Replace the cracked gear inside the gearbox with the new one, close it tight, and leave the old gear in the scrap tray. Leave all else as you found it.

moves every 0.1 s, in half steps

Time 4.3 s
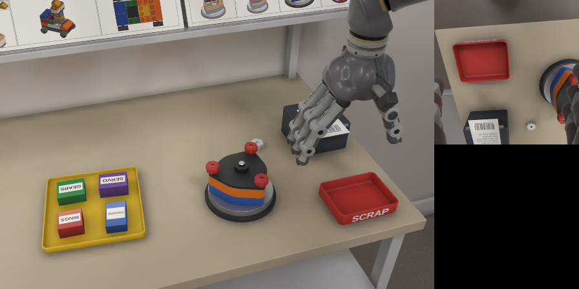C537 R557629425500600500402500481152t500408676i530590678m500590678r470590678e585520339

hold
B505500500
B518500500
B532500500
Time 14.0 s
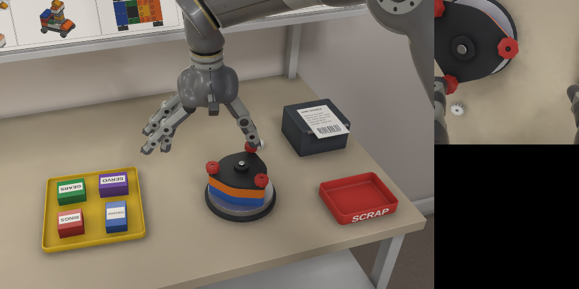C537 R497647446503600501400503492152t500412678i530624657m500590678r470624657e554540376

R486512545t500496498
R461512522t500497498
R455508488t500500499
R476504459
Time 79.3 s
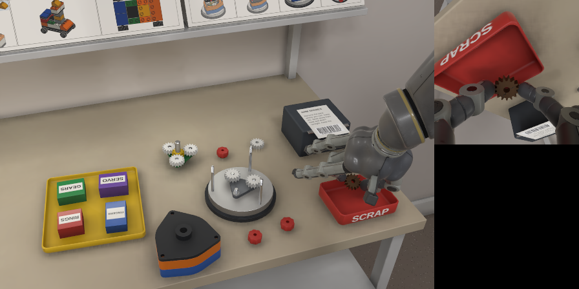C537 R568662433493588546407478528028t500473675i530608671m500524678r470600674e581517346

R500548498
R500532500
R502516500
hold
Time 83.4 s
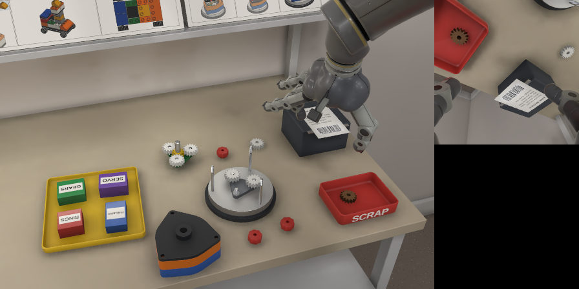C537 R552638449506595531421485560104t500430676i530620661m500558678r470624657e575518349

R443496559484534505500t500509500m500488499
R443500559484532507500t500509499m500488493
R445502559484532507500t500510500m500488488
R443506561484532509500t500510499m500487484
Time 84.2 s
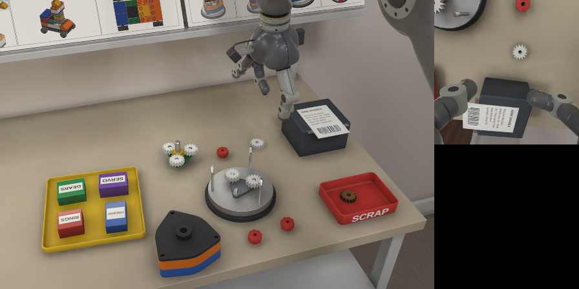C537 R527640475504600504463498593058t500453673i530620661m500534661r470625657e558545383

R464532542493522510500t500512484
R481562523496512506500t500507495m500497499
R494588508t500501502i500502498m500493497r500497502
R500562500t500497502i500505495m500501500r500500499
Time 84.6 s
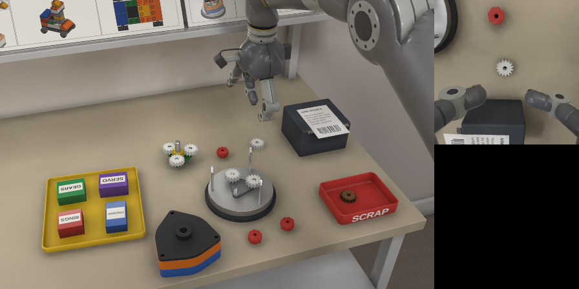C537 R522654480501600499473501596043t500464662i530619662m500530659r470623658e555558392

R502518500t500501496r500501499
Rt500501497m500502500
Rt500502500i500504497m500495498r500497503
R500502500t500500499i500506495m500501500r500500501
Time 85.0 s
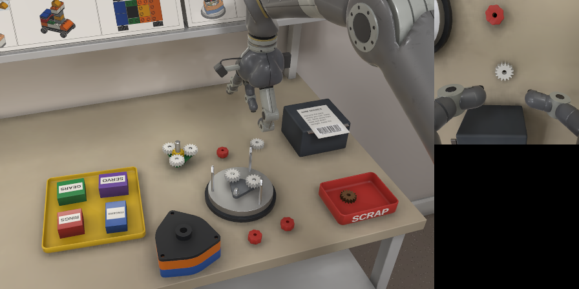C537 R522656480500600500473500596044t500464659i530619662m500531660r470625657e555558392

R502506498502510500500t500502498i500504496m500498500r500499501
R504510498502518500500t500501498i500503497m500503501r500502498
R504512498500522500500r500501499
R504516498500520500500r500504497
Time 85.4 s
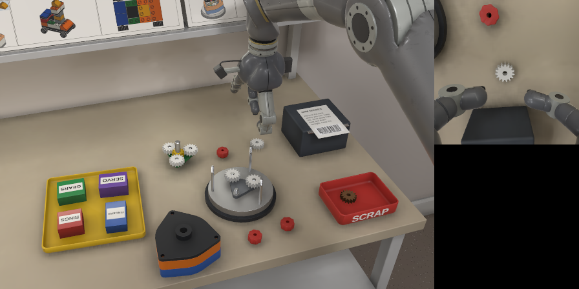C537 R523658480500600500484500599042t500465658i530624657m500531660r470622659e554558392

R504536500500512500500
R502554500r500502498
R500564500
R500560500
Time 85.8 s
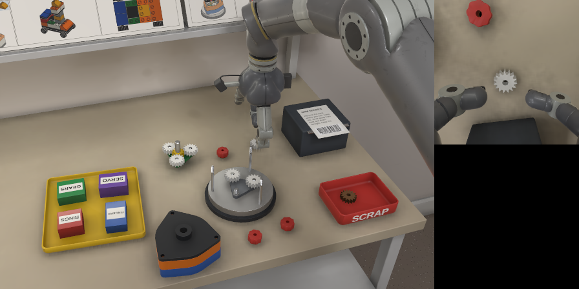C537 R523667480501600500489500599043t500465658i530625657m500532660r470625656e553562394

R500544500
R500526500
R500512498
hold
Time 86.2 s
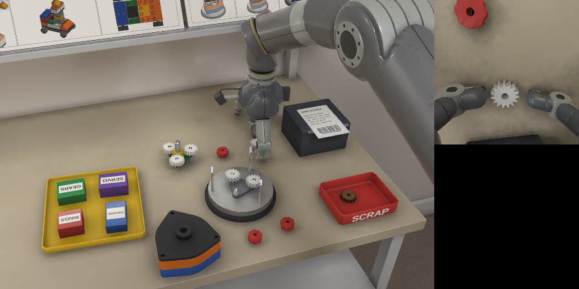C537 R523675480500600500489500599043t500466658i530625657m500532659r470625656e553565395

hold
Rt500505500m500497501
Rt500506500m500496501
hold
Rt500504500m500496500
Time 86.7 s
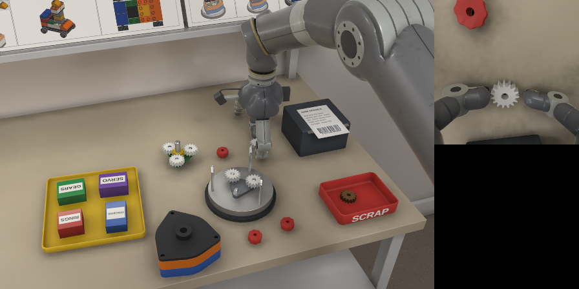C537 R523675480500600500489500599035t500470658i530625657m500529660r470625656e553565395

Rm500495500
Rt500502500
Rt500497501m500496501
Rt500499500i500499501m500499500r500499501
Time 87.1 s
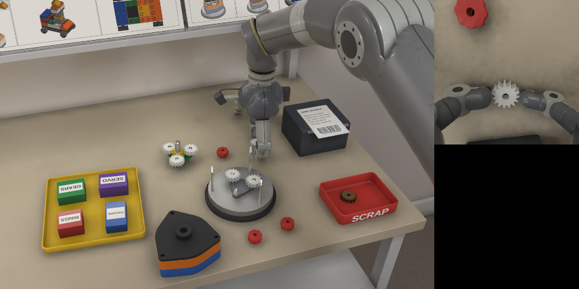C537 R523675480500600500489500599030t500471658i530625657m500524660r470625656e553565395

R502504500t500501499i500494505m500498499r500494505
Ri500493506r500493506
Rt500503499i500492506m500497499r500493506
Rt500502500i500492506r500492506
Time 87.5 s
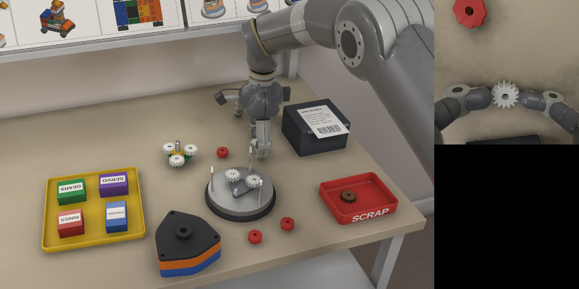C537 R523675480500600501489499599029t500472657i530619661m500524659r470620661e553565395

Ri500492506r500492506
Rt500502500i500492506r500492506
R500498496i500492506r500492506
R500490496
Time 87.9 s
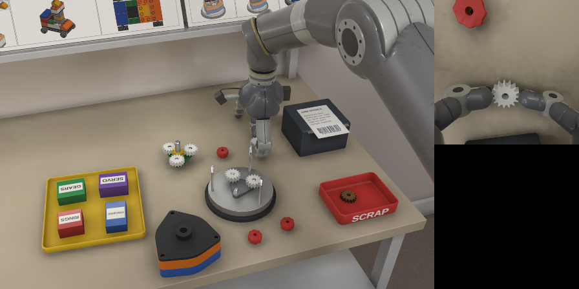C537 R523674480500600501489499599028t500472657i530614665m500524659r470614665e553564395

R500486496i500492505m500497500r500493504
R500480498
R500462500t500503499i500495503m500496499r500496502
R500448502r500497502
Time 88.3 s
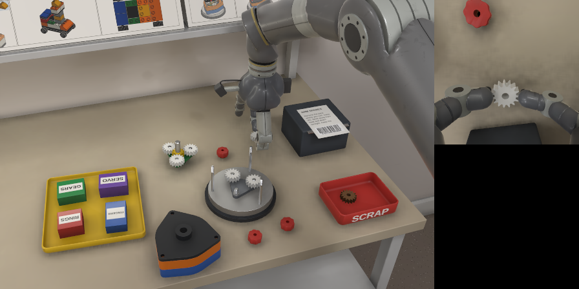C537 R523668480500600500489500599028t500472657i530607670m500524660r470608669e553562394

R500462500
hold
hold
R500462500
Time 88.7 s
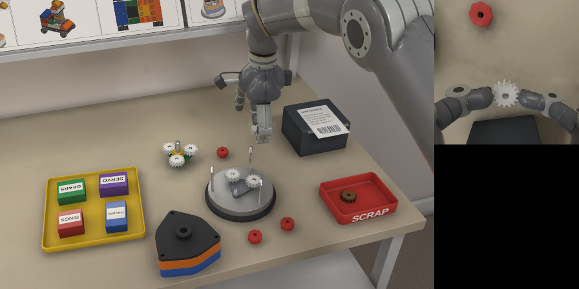C537 R523664480501600500489500599028t500472657i530606671m500524660r470606671e553560393

R502422500
R500404500
R500414498498504500500
R495442482498524500500
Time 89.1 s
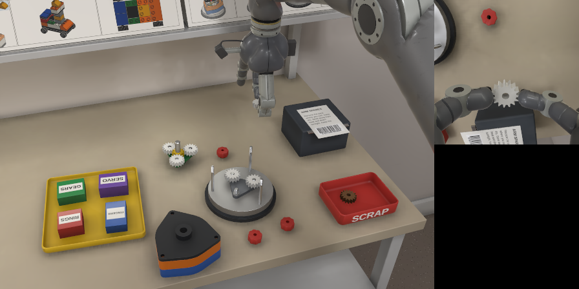C537 R523645479500600500493500600028t500473657i530606671m500524660r470606671e555554389

R490466464500546500500
R485480449500566500500
R483484441500580500500
R485488437498584500500
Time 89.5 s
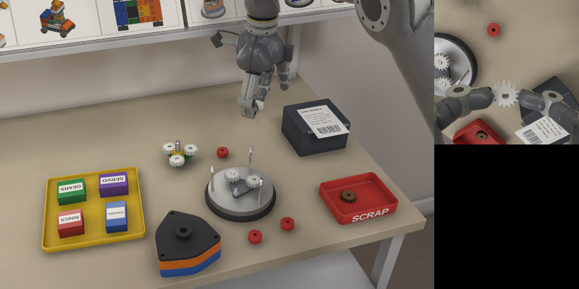C537 R520641468500600501545500589028t500473657i530606671m500524660r470606671e552545379

R485490437498584500500
R483494439500584500500
R483498439500584498500
R485500437498584498500
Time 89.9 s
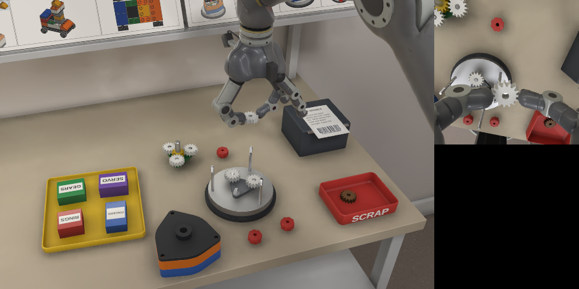C537 R516640454500600501590500543028t500473657i530606671m500524660r470606671e547537367

R485502437498584500500
R483504437500584500500
R483506439500582500500
R483510437498582500500
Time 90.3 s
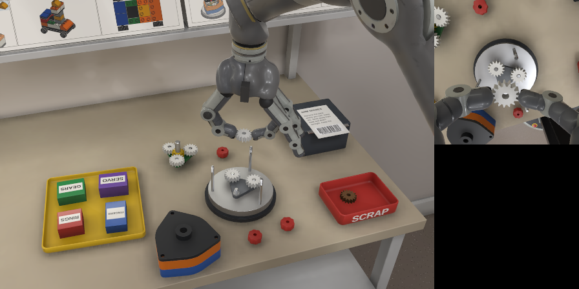C537 R512641440499600500598501480028t500473657i530606671m500524660r470606671e544533356

R485514439498582498500
R487518447500572498500e472498455
R488520459500556500500
R493514478500530500500
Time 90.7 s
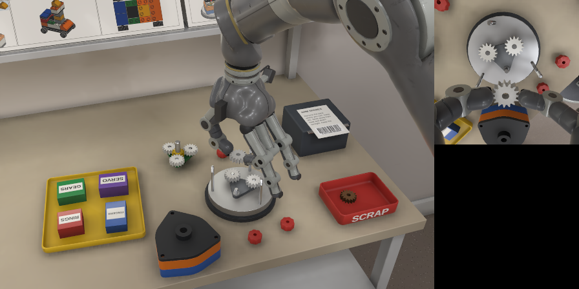C537 R509645429500600500577501436028t500473657i530606671m500524660r470606671e539531346

R500508494
R502504500498500498500
hold
hold
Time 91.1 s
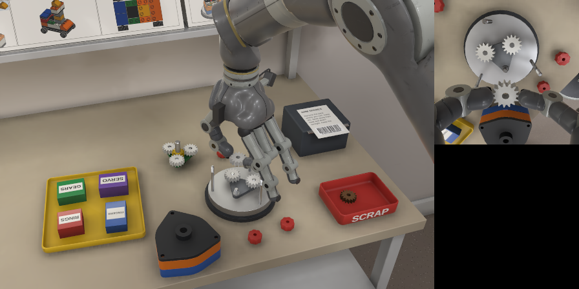C537 R510646429500600500576499435028t500473657i530606671m500524660r470606671e538532346

R500532500
R500564500500502502500
R498576500
R500568498
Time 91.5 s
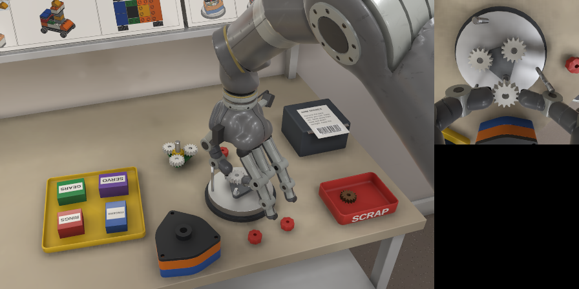C537 R509657429500600499575499434028t500473657i530606671m500524660r470606671e534536349

R500548500502502500500
R500526500
R500516498
R500516498
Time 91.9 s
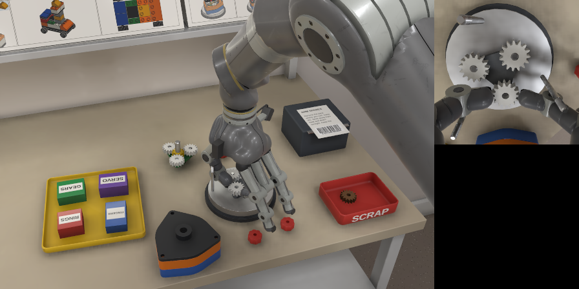C537 R509665429500600500575500433028t500473657i530606671m500524660r470606671e531539351

R500510500
hold
Rt500502500
Ri500502499r500502499
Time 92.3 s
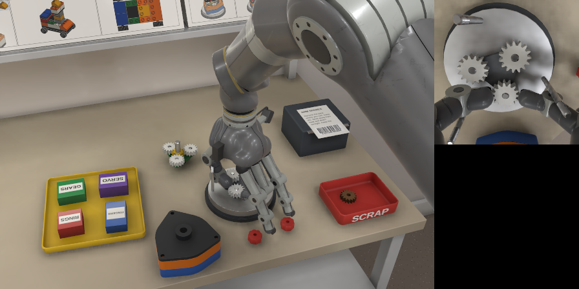C537 R509666429500600500575500433028t500472658i530606671m500524660r470606671e531539351

Rt500501500m500497499
Ri500501500m500499500r500501500
Rt500499499i500498501m500501500r500498501
Rt500498500i500498501m500502500r500498501
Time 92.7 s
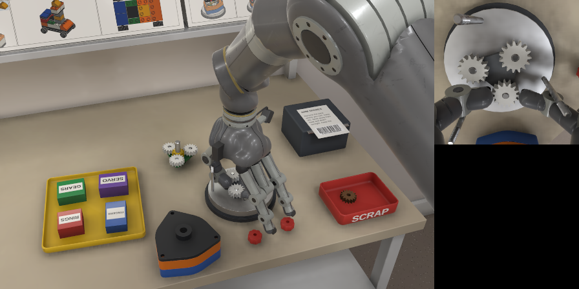C537 R509666429500600500575500433029t500472658i530607670m500524660r470607670e531539351

Rt500496500m500503500
Rt500496500m500503500
Rt500498500i500505497m500504500r500505497
Ri500512492r500512492
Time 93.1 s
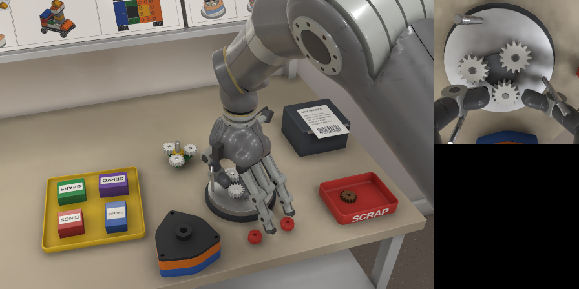C537 R509666429500600500575500433037t500469658i530608669m500528660r470608669e531539351

Ri500514490r500514490
Ri500512491r500512491
R500494500i500508493r500508493
R500460500i500505496r500505496
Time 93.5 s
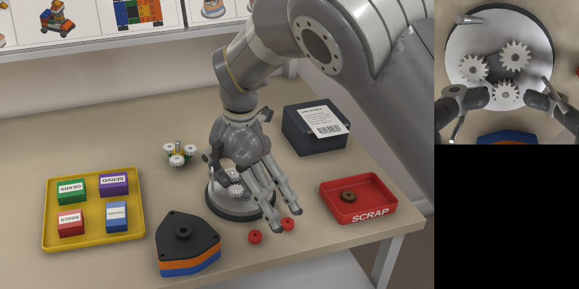C537 R509664429500600500575500433038t500468658i530622659m500530660r470622659e531539351

R500422500
R502404500
R502410500
R500446500
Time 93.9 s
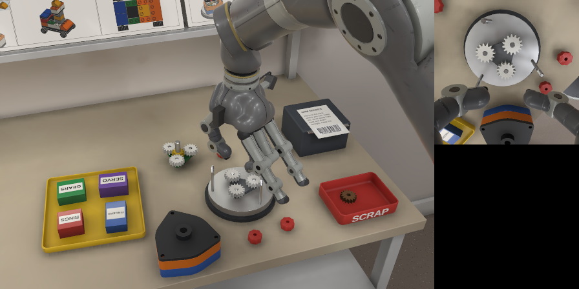C537 R509647429500600500575501434038t500468658i530625657m500530660r470624657e537532345

hold
hold
hold
hold
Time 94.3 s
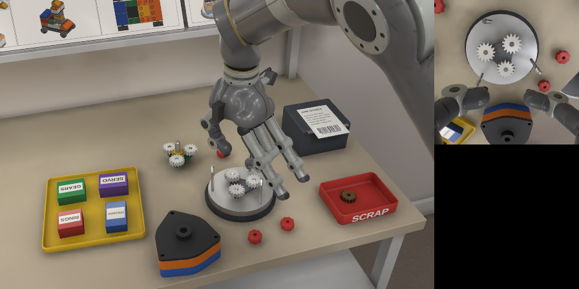C537 R509645429500600500575500433038t500468658i530624657m500530660r470624657e538532345

Rt500493508m500507507
R500500500t500477518m500526517
Rt500456519m500546518
Rt500450510m500550509
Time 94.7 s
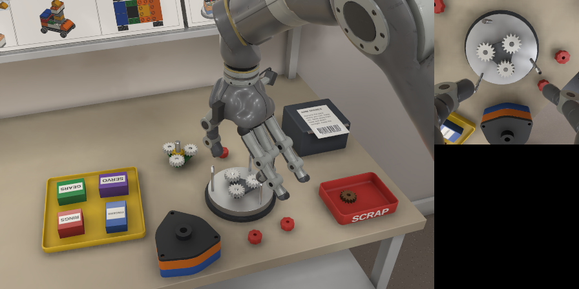C537 R509645429500600500575500433106t500438678i530624657m500567680r470624657e538532345

Rt500465503
Rt500480498m500515498
Rt500491498
hold
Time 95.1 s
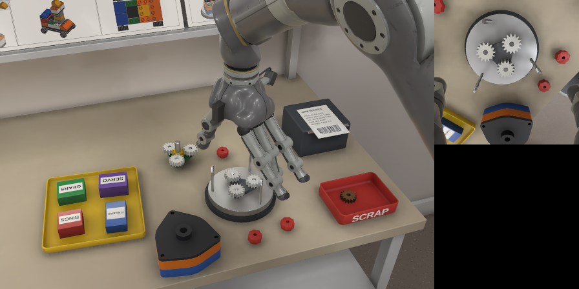C537 R509645429500600500575500433152t500409677i530624657m500590678r470624657e538532345

R500498500t500502499m500496500
R500492500t500511499m500488500
R498484502500494500500m500488500
R487480513500474500500t500510499m500489499
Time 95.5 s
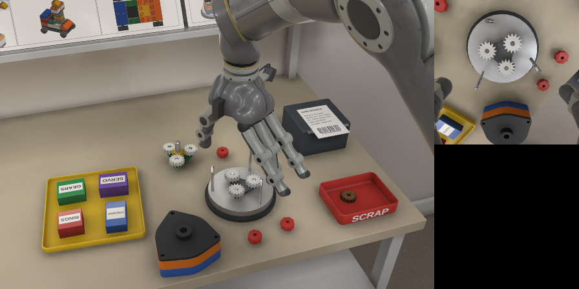C537 R509642429500600500578500437136t500419676i530624657m500578678r470624657e538531345

R475480525500450500500t500508500m500489500
R466484536498430498500t500507500m500489500
R458486540498416498500t500507500m500488500
R454492542500412498500t500507500m500488500
